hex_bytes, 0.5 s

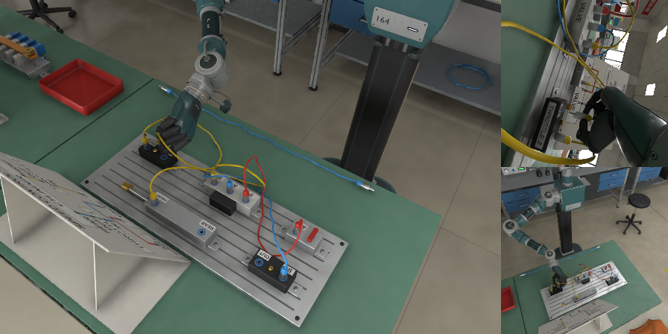R -199 695 675, -84 49 -25, 28 -2 -96, 2, tips 18 34 106, 19 57 108, 7 45 62, -10 43 56, -22 42 50. Base. Camera 782, 2 75 66, 100 -3 0

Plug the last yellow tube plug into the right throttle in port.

80880180E800800800FFF8007E680D7FA81A80D800800800800800800800800800800800800
